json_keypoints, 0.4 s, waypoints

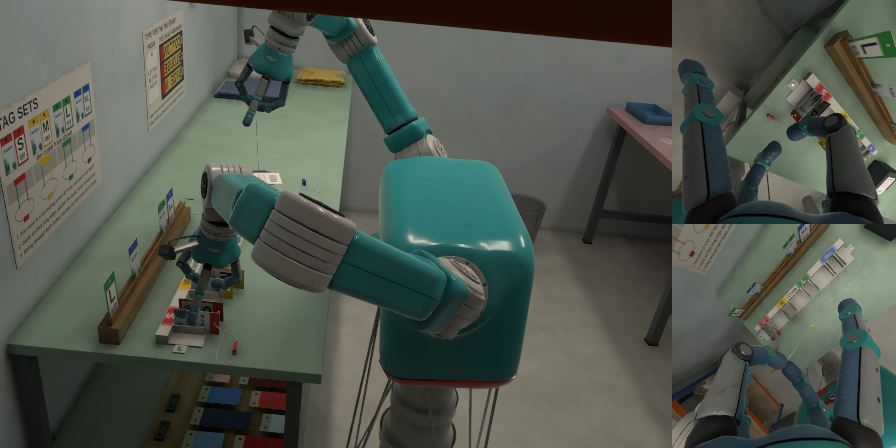R 404 -92 424, 33 -1 -94, -94 0 -33, 0, tips 0 -5 111, 76 0 122, 0 6 111, -81 0 120. L 439 160 185, 20 -17 -96, 98 0 21, 13, tips 0 13 111, 93 0 111, 0 -13 111, -93 0 111. Base. Camera 218 1046 788, 1 -89 -46, -100 -5 8
{"right": {"points": [364.5, -91.2, 537.1, 413.4, -92.0, 427.1, 394.5, -92.1, 420.5], "thumb": [0.0, -5.4, 111.4], "index": [76.3, 0.0, 121.8], "middle": [0.0, 6.5, 111.2], "ring": [-81.3, 0.0, 119.8]}, "left": {"points": [414.2, 180.7, 301.1, 454.8, 159.9, 188.9, 422.5, 160.1, 182.0], "thumb": [0.0, 13.2, 111.1], "index": [93.2, 0.0, 111.2], "middle": [0.0, -13.2, 110.9], "ring": [-93.4, 0.0, 111.0]}, "base": [0.0, 0.0, 0.000]}

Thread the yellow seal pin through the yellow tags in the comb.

{"right": {"points": [358.8, -84.5, 503.3, 407.8, -83.3, 393.4, 389.0, -83.4, 386.8], "thumb": [0.0, -0.1, 106.8], "index": [76.9, 0.0, 121.7], "middle": [0.0, -2.0, 104.8], "ring": [-84.7, 0.0, 117.4]}, "left": {"points": [414.3, 180.7, 301.0, 455.0, 159.9, 188.9, 422.5, 160.1, 181.9], "index": [96.7, 0.0, 107.9], "middle": [0.0, -13.5, 111.1], "ring": [-96.5, 0.0, 108.0]}, "base": [0.0, 0.0, 0.001]}
